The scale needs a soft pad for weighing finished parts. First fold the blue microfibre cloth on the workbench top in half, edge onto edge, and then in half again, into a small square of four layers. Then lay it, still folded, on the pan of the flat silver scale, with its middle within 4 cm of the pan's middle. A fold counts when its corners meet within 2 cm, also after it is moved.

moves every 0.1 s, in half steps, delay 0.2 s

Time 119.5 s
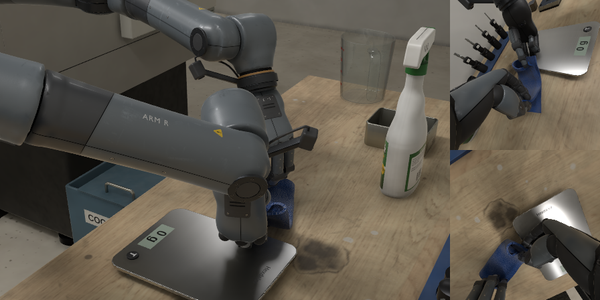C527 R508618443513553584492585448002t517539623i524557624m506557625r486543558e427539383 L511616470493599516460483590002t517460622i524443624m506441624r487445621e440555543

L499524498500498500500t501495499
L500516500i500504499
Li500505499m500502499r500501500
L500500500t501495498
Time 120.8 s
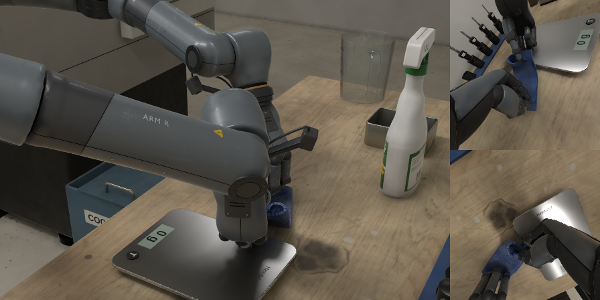C527 R509618443513553584492585448002t517539623i524557624m506557625r486543557e427539383 L510623471492599515457483589002t517460622i525442624m506441623r486442621e441557547

L495494512t500505501i500498500m500499501r500498500
L496490508t500507500i501494500m500494500r499493500
L498478507500498500500t500509500i501491500m500490500r499490500
L496454522497492497500t500509500i501490500r499490500
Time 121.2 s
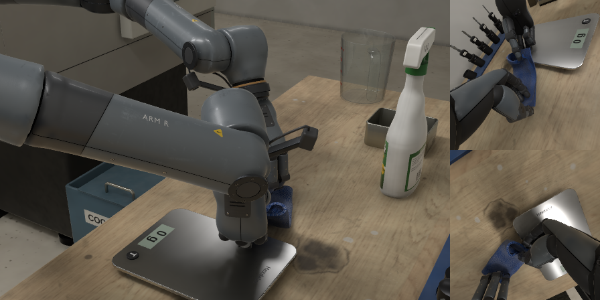C527 R509617443513553584492585448002t517539623i524557624m506557625r486543557e427539383 L509622474492599515457483589020t517472624i525435625m506435625r486435621e441556550

L495434544492486494500
R499498503 L493440571487482493500
L492460587487482493500e477472606
L494480580490484495500e472480591
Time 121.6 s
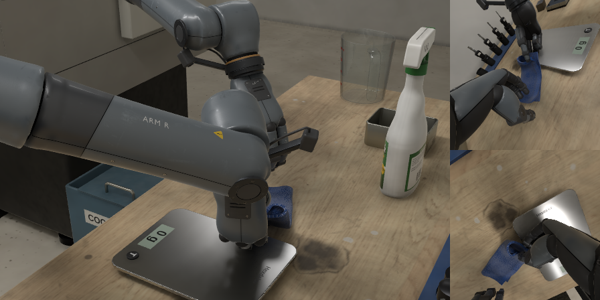C527 R508618443513553584492585448002t517539623i524557624m506557625r486543557e427539383 L508610482495599509448490585039t517481624i526425625m506425625r485425621e439550565

L496490560492486496500
L498496532496492499500
hold
L500500500500500500500
